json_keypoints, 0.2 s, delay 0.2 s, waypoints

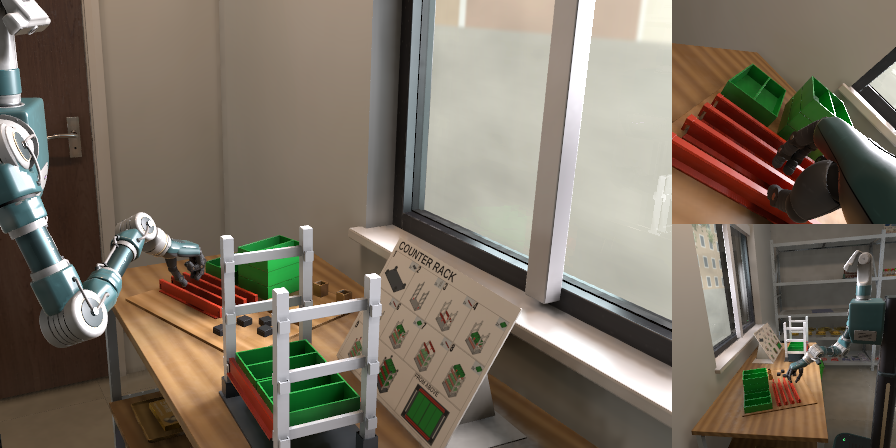R 410 151 80, 21 15 -97, 80 54 26, 18, tips 15 30 124, 23 63 126, 6 63 125, -10 40 66, -22 39 60. Base. Camera 394 -1628 776, 21 93 -30, 98 -21 2
{"arm": {"points": [384.7, 133.2, 195.5, 394.9, 140.3, 74.7, 425.4, 161.0, 84.4], "thumb": [14.9, 30.3, 124.2], "index": [23.5, 63.5, 125.8], "middle": [6.0, 63.4, 124.9], "ring": [-9.7, 40.1, 66.1], "little": [-21.6, 38.9, 59.7]}, "base": [0.0, 0.0, 0.000]}

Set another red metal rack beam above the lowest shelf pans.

{"arm": {"points": [384.7, 133.2, 170.5, 394.9, 140.2, 49.7, 425.4, 161.1, 59.5], "thumb": [16.0, 29.6, 123.9], "middle": [6.9, 62.9, 124.9], "ring": [-9.7, 40.0, 65.6], "little": [-21.5, 38.9, 59.8]}, "base": [0.0, 0.2, 0.000]}
